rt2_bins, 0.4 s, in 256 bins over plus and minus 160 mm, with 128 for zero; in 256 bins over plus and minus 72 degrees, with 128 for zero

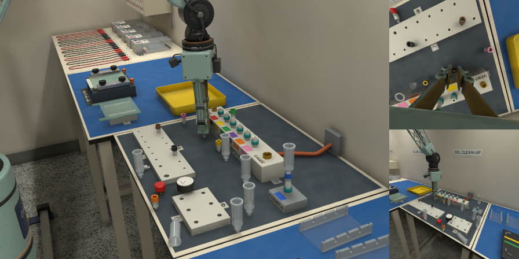R 712 -95 44, 0 -1 -100, 50 87 -1, 16. Base. Camera 307 -1204 600, 29 85 -44, 93 -35 -7

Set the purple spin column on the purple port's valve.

0 129 128 135 128 128 128 238 128 128 128
